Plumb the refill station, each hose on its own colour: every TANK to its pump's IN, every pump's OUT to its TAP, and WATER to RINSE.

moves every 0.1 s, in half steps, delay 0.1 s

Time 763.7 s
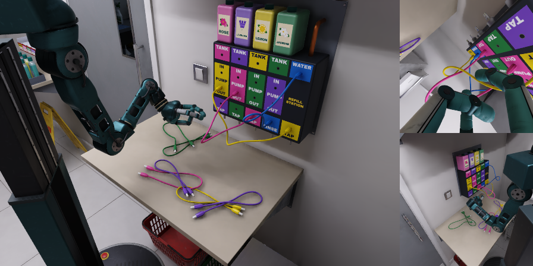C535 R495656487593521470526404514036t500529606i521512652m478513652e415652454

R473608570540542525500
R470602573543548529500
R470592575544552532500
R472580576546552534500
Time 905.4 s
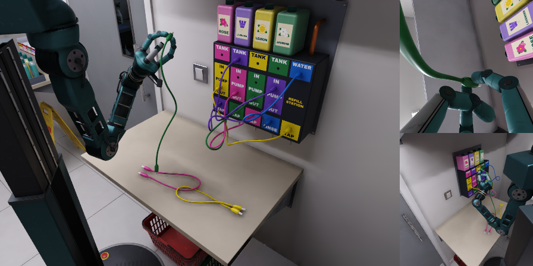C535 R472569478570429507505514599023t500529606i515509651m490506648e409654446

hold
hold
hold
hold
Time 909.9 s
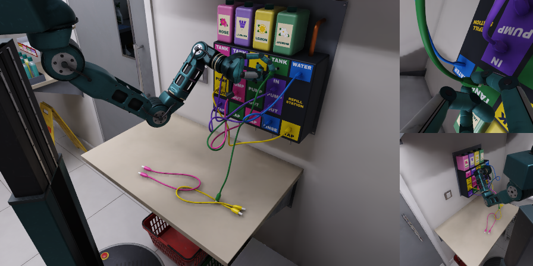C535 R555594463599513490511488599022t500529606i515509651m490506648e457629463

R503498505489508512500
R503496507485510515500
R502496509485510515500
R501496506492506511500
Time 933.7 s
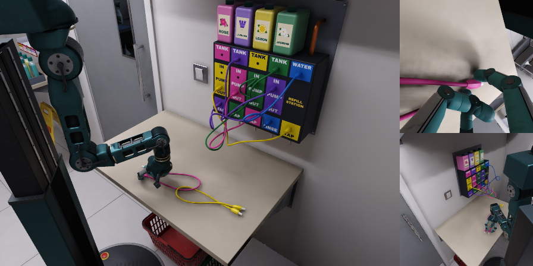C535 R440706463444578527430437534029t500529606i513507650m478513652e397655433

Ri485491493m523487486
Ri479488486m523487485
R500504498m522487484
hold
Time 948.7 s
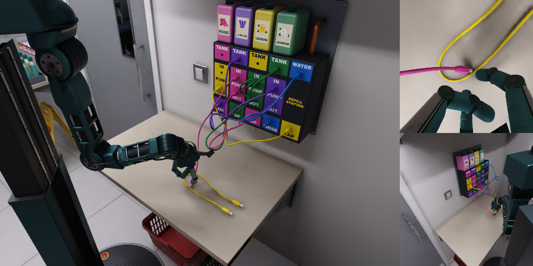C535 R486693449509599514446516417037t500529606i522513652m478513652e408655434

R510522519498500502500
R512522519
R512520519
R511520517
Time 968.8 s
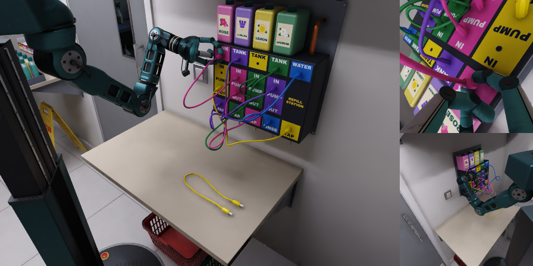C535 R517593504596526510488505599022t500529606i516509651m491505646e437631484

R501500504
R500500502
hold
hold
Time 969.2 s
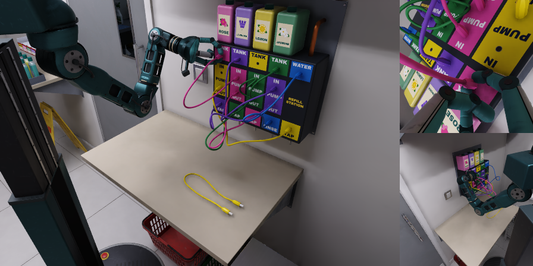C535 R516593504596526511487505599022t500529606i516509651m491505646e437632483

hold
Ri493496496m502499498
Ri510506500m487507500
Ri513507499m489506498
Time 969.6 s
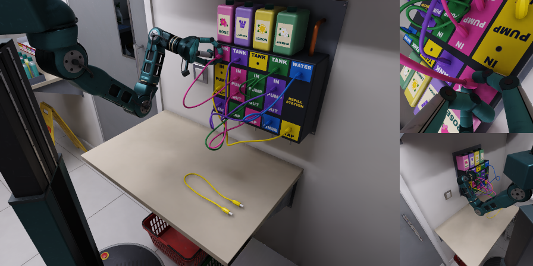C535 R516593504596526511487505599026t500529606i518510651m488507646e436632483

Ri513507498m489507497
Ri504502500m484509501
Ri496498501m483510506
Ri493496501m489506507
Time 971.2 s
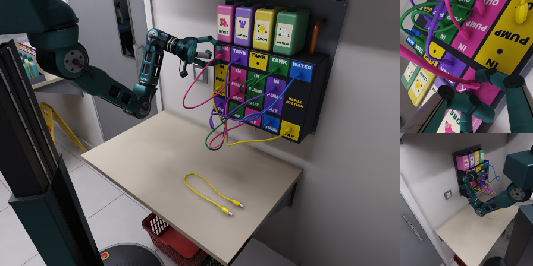C535 R514593501596526510489504599035t500529606i521512652m480512648e435633482

R489504494510512490500m507496503
R491504494512512490500m504498502
R491502494512512492500i499500501m502499502
R489502494512512492500
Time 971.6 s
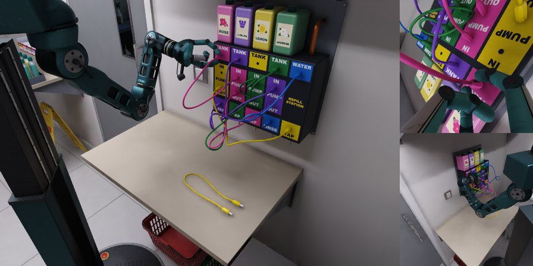C535 R512594500598519504497496600030t500529606i521512652m486508652e433634482

R489504494512510492500
R491504492510510492500
R495502495507506495500
hold
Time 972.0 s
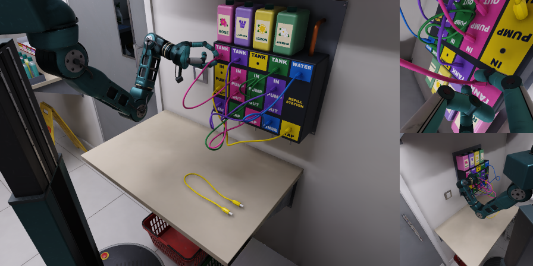C535 R510594498599514498503489599029t500529606i520512653m486508652e432635481

hold
hold
Ri483490495m519489488
Ri478487488m521488486
Ri478487486m517490487
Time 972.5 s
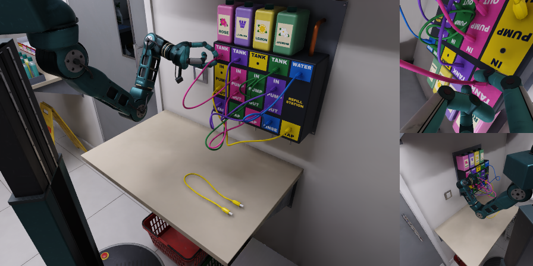C535 R510594498599514499503489599017t500529606i513508651m494503648e432635481

R498498498500502500500i480489486
Ri480489487
hold
R498500498i478487484
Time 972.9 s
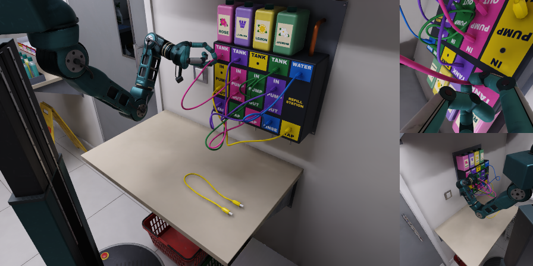C535 R510594499599514498504489599016t500529606i512507650m495503647e432635482

Ri478488485
Ri478487484
hold
hold
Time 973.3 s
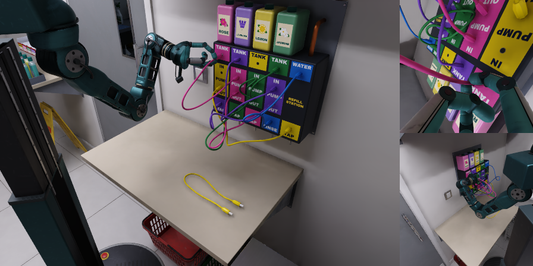C535 R510594499599514498504489599016t500529606i512507650m495503647e432635482

Ri479488485
Ri480488487
Ri480489487
R500498500
R502494502
R503494505500498500500i478487484
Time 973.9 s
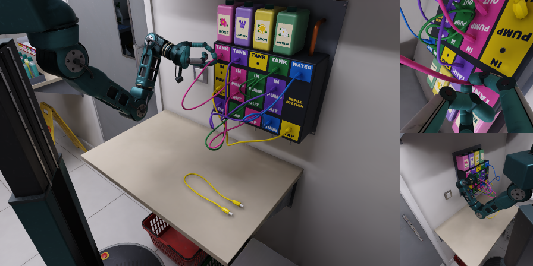C535 R511594499599514498504489599016t500529606i512507650m495503647e432635482

R507498508
R508500510
R510502510
R510502512
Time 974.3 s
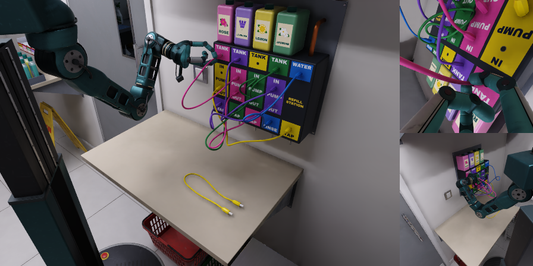C535 R511593499599514498503489599016t500529606i512507650m495503647e433634482

hold
hold
hold
R510500510492498507500
R510500510485500511500
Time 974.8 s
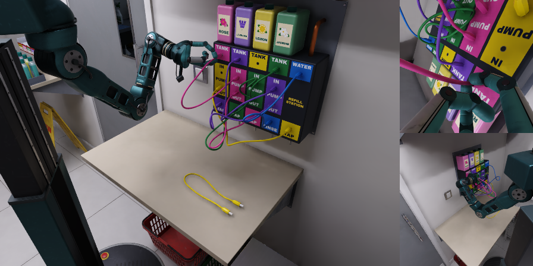C535 R511593499599515498503489599016t500529606i512507649m495503646e433634483

R510498510483500513500
R510500512483500513500
R511500515485498515500
R513502517485498513500
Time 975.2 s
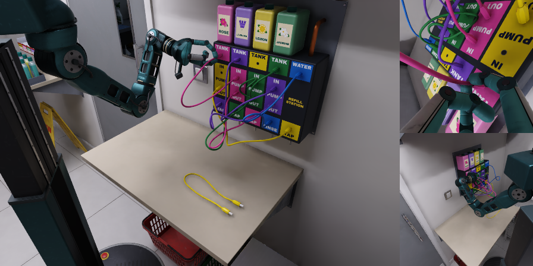C535 R511593499597523496504501600016t500529606i512507649m495503646e435631485

R520504523490498508500m520489483
R526506530
R529508537498496502500
R531510539
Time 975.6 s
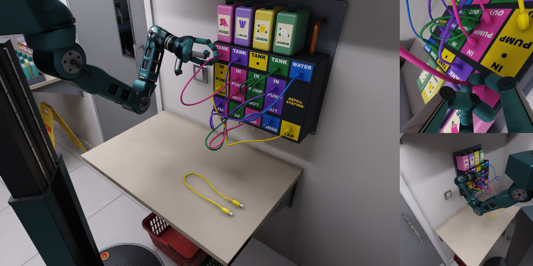C535 R512593499596527494505507600016t500529606i512507649m495503646e436629487

R530512541
R531512539498496502500
hold
R528512541
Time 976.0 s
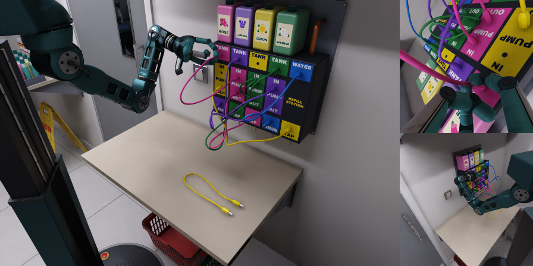C535 R512593500596528494504507600016t500529606i512507648m495503645e437629487

hold
R527514536
R523512536
R525514536
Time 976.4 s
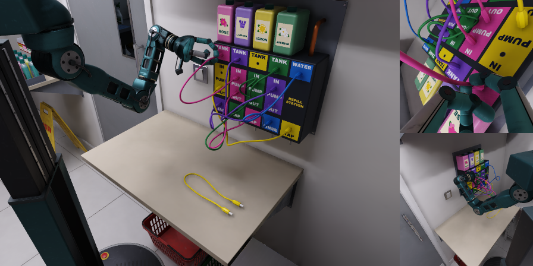C535 R513593501596528494504507600016t500529606i512507648m495503645e436629487

R527514538
hold
hold
R519510526
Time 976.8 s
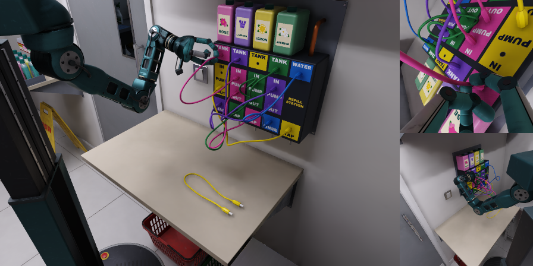C535 R513593501596527494504507600016t500529606i512507648m495503645e436629487

R511506515500498502500
R505504507500500500500
R502502502
R498500498500500500500
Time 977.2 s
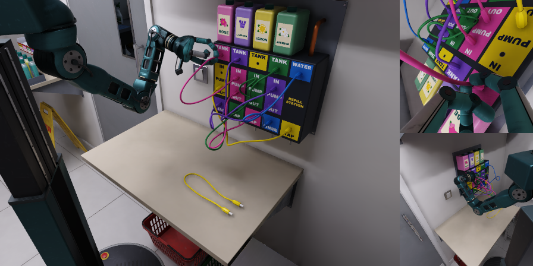C535 R512593501596527494504507600016t500529606i512507648m495503645e436630486

R499498496
R498498498
R500500498
hold
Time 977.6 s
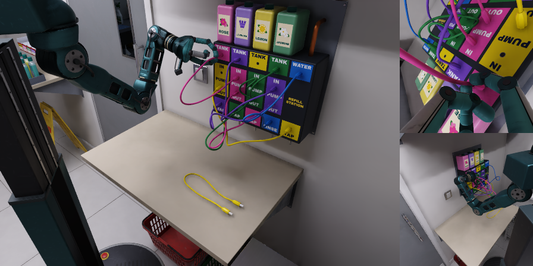C535 R512593500596528495504507600016t500529606i512507649m495503646e436630486

hold
hold
hold
hold
R499500496
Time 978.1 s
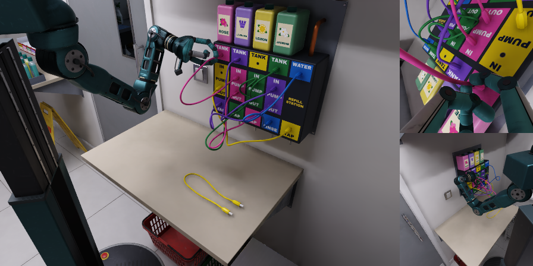C535 R512593500596528495504507600016t500529606i512507649m495503646e436630486

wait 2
R499498496
hold
Ri499499501m500500503
Ri510506504m483510507
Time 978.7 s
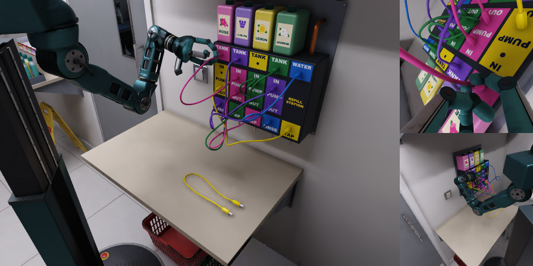C535 R512593500596528495504507600016t500529606i513507650m495503647e435630486

hold
hold
hold
hold
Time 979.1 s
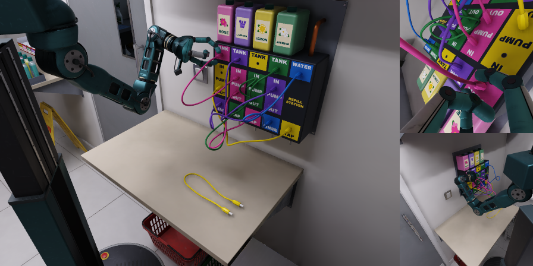C535 R512593499596528494504507600036t500529606i522512653m479512653e436630486

hold
hold
R498500500
hold
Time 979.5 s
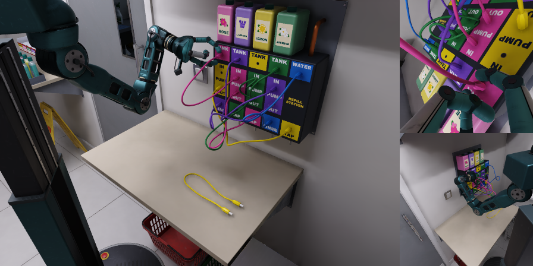C535 R512593500596528494504507600037t500529606i522513653m478513653e435630486

hold
hold
hold
R487494505
R467486509
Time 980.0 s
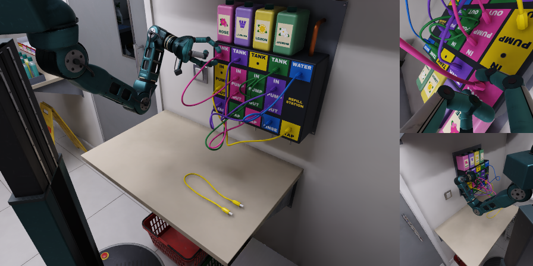C535 R511593500596528494504507600036t500529606i522513653m478513653e435630486

R434474513503500496500
R410476508506498493500
R412524492515492489500
R432582471526488485500
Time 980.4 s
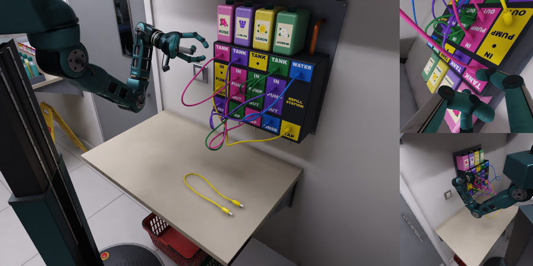C535 R496591501597524498501502600037t500529606i522513653m478513653e426633487

R459618453532490486500
R476626440533494491500
R484626431534498495500
R484622429535500499500
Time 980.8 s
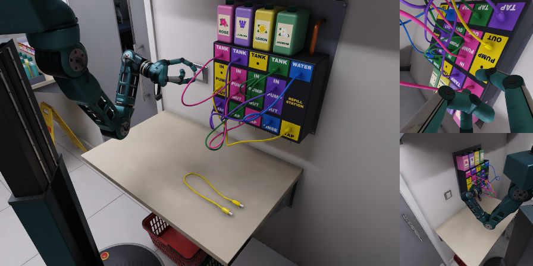C535 R489615490599515508495479598037t500529606i522513653m478513653e414650461

R483618427538506504500
R485616427539512508500
R492618429541520511500
R499624434544526515500
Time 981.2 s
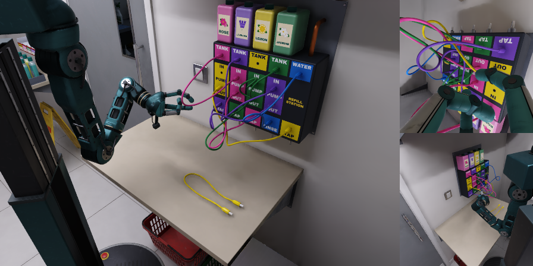C535 R486640475598517505503453588037t500529606i522513653m478513653e404655437

R510624443547534518500
R519624447546542522500
R528620445548550524500
R537610440548554524500
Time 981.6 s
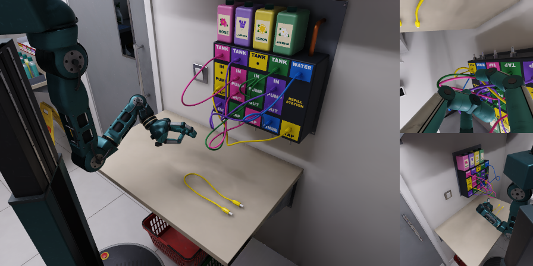C535 R490666463594532485533430563037t500529606i522513653m478513653e402655433

R544596426550558523500
R549580412551560519500
R554566399550560515500
R558554392550560513500
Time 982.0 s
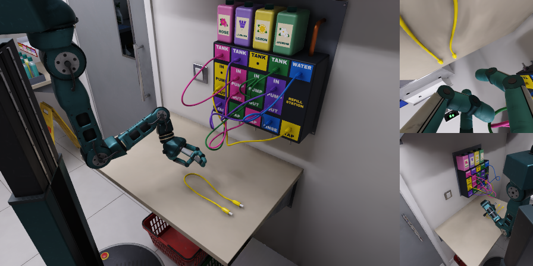C535 R499684445577552464560422516037t500529606i522513653m478513653e409655438

R562546390551560511500
R564540399549558510500
R560534419541550511500
R551526441532538511500
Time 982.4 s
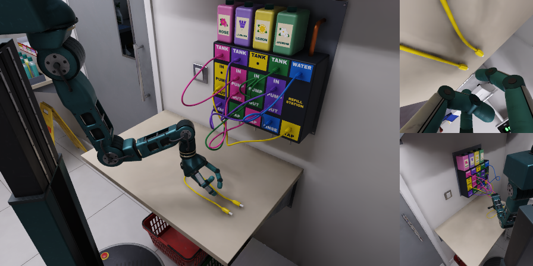C535 R511693424556571457562430465037t500529606i522513653m478513653e425652437

R534516464523524509500
R521508480515514507500
R508504493507508504500
hold
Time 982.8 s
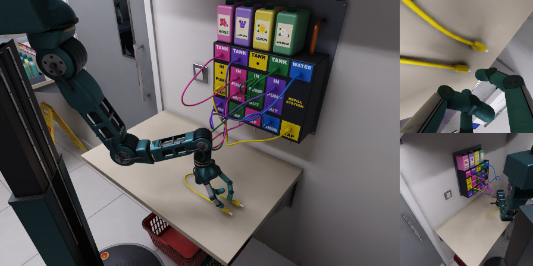C535 R516696419546579460560439448037t500529606i522513653m478513653e435649434

hold
hold
hold
hold
R500510500
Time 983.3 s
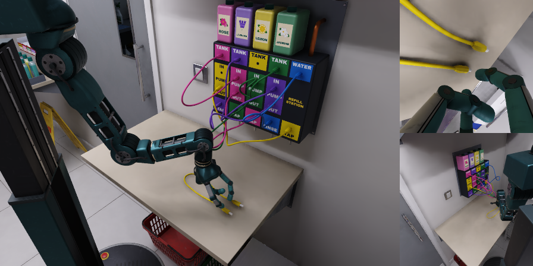C535 R516696419546579460559439448037t500529606i522513653m478513653e434649435

R500522500
R500530500500502500500
R502530500
R502530502
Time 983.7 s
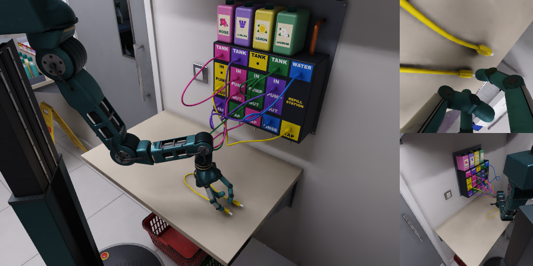C535 R516702419546579459559439448037t500529606i522513653m478513653e434649435

R500528500
R498522500
R498514500
hold
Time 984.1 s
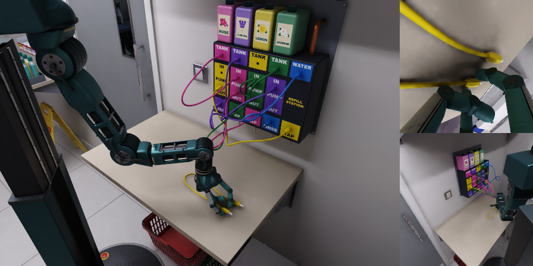C535 R516706419546579459559438448037t500529606i522513653m478513653e434649435

R500502500
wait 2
Ri492495500m509495500
Ri479488491m521488490
Ri477486486m523486486
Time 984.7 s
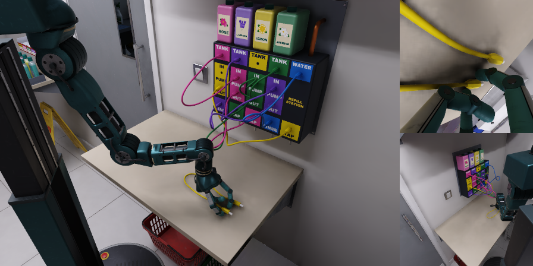C535 R516706419546579459559438448032t500529606i518511653m481511653e434649435

Ri478487484m518490488
Ri478487484
Ri478487484
hold
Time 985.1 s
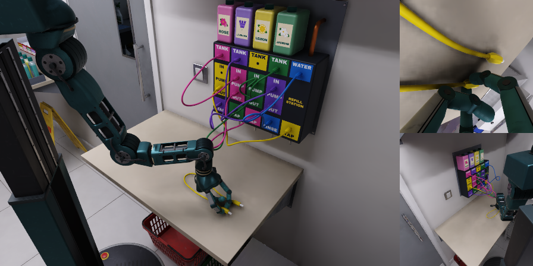C535 R516706419546579459559438448023t500529606i512507649m487508650e434649435

hold
hold
R502484498504500501500
R508466491510502500500
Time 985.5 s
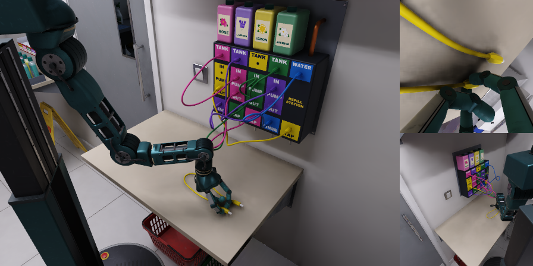C535 R516706419546579460559439447023t500529606i512507649m486508650e434649434

R525442468528508492500
R539428443547512481500
R548416416552510468500
R549410402542506456500
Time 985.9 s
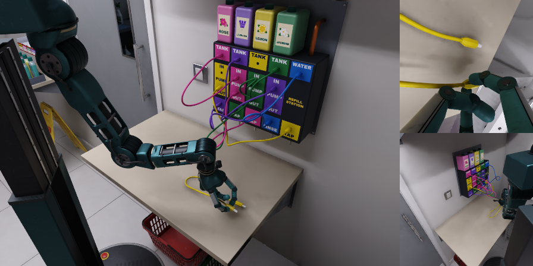C535 R523692410554582479549450429023t500529606i512507649m486508650e438647426

R542406398519496447500
R532404407495488444500
R519408430468480448500
R511412455446474456500
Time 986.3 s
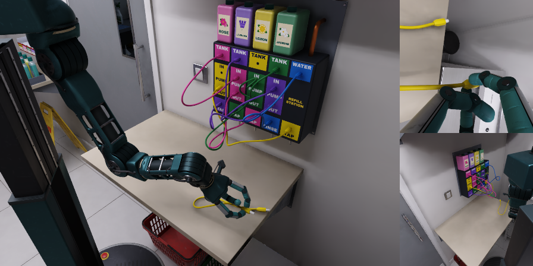C535 R531672391581557486533435431023t500529606i511507649m486508650e435647418

R504418482432472465500
R498422500426472472500
R493424513424472480500
R490426520423472486500
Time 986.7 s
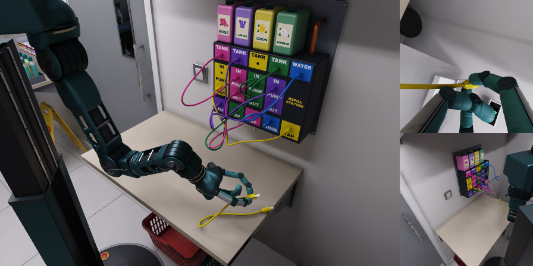C535 R531654389594530483526406479023t500529606i511507649m486508650e429650422

R486426530422472490500
R482424535422474494500
R480420537421476498500
R480418539420478502500
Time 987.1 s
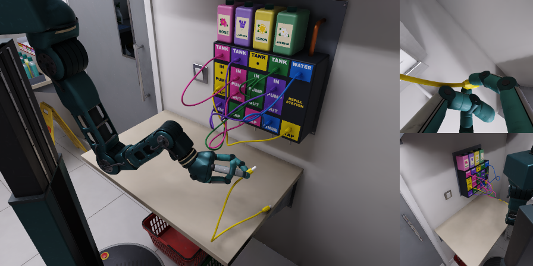C535 R528638396598517488520409536023t500529606i512507649m486508650e425652427

R483410541419480505500
R486402546421484508500
R495390554426486511500
R505382564436488515500
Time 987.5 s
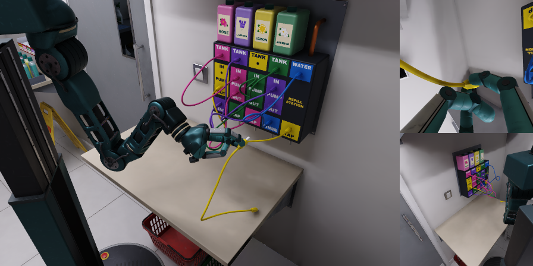C535 R525618406598517492516444581023t500529606i512507649m486508650e431650431

R514382579454488517500
R515396593470488516500
R505422611480488510500
R496448628483488505500
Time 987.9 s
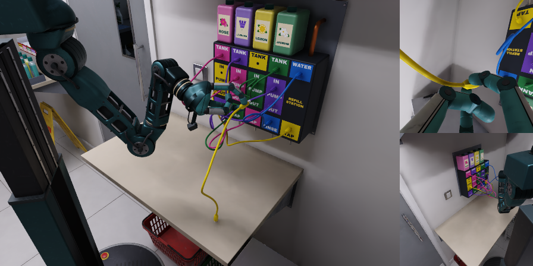C535 R527597424597525495513468594023t500529606i512507649m486508650e452639441

R504476638486490499500
R522492639487492493500
R539500637488494491500
R545502628489494492500
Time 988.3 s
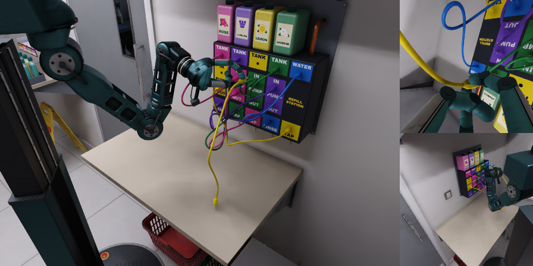C535 R530594453597522498507477597023t500529606i512507649m486508650e450637458

R543502607493494492500
R537502585495494495500
R527500557
R517500534
